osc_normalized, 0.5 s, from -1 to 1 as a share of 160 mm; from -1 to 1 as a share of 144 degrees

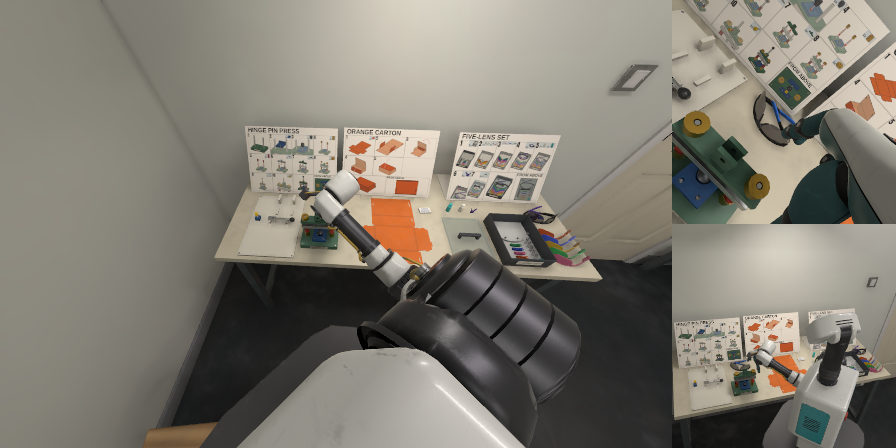R 467 -403 172, 0 0 -100, 86 -51 0, 96, tips 15 -12 123, 24 103 125, 6 106 125, -10 41 66, -21 39 60. Base. Head -41 51. Camera 48 -55 763, 47 -41 -78, -66 -75 0

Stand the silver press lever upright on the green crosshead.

[0.044, 0.024, 0.034, 0.000, 0.001, -0.034, -1.00, 0.000, 0.019, 0.003, 0.002, -0.020, 0.003, 0.000, -0.024, 0.004, 0.000, 0.000, 0.000, 0.000, 0.000, 0.000, 0.000, 0.000, 0.000, 0.000, 0.000]
